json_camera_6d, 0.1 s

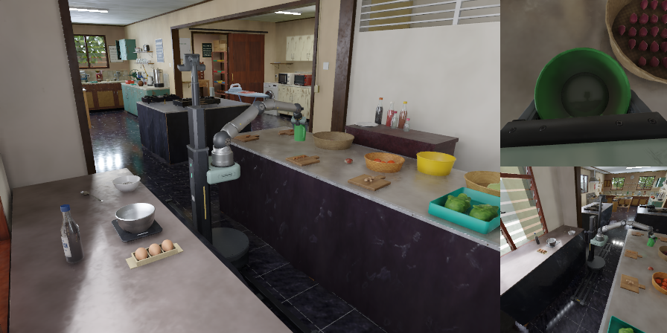R 412 -309 2662, 25 63 74, 90 13 -42, 95. Base. Camera 712, 0 -95 -32
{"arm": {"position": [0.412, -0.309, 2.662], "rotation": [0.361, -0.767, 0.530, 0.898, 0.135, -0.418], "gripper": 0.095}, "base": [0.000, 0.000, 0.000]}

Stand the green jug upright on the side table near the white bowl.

{"arm": {"position": [0.405, -0.319, 2.644], "rotation": [0.361, -0.766, 0.531, 0.899, 0.134, -0.417], "gripper": 0.088}, "base": [0.000, 0.000, 0.001]}
